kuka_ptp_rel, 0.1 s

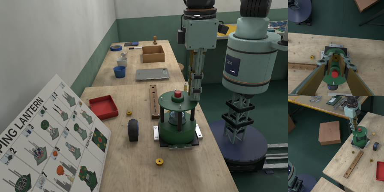R joints -35 41 95 0 44 -123, 703 466 182, 0 0 -100, 38 93 0, 24. Torso joints 233. Base. Camera 1050 998 525, -26 -83 -49, -94 33 -6

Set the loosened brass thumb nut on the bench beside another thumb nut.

PTP_REL {A1 0.00, A2 -0.10, A3 0.08, A4 0.00, A5 -0.02, A6 -0.23}
GRIP(21.4)
